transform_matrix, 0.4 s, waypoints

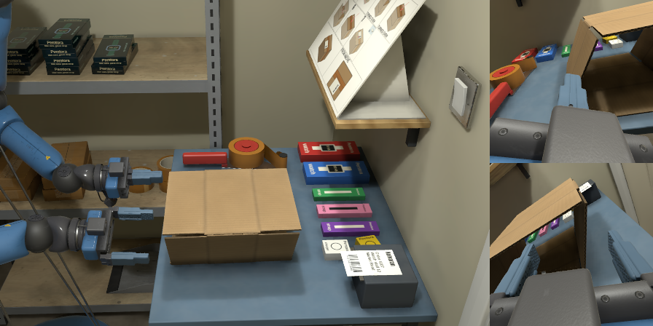R 407 -112 121, 100 -1 -6, -3 -93 -36, 94. L 410 133 110, 100 0 -1, -1 -93 -37, 0. Base. Camera 569 -975 834, 5 85 -53, 100 -5 1
right matrix: 0.052 -0.028 0.998 0.407 -0.357 -0.934 -0.007 -0.112 0.933 -0.356 -0.059 0.121; gripper: 0.094
left matrix: 0.005 -0.006 1.000 0.410 -0.374 -0.928 -0.004 0.133 0.928 -0.374 -0.007 0.110; gripper: 0.000
base: 0.000 0.000 0.000

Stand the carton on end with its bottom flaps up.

right matrix: 0.004 -0.009 1.000 0.409 -0.375 -0.927 -0.007 -0.111 0.927 -0.375 -0.007 0.109
left matrix: 0.005 -0.006 1.000 0.410 -0.374 -0.928 -0.004 0.132 0.928 -0.374 -0.007 0.109; gripper: 0.001
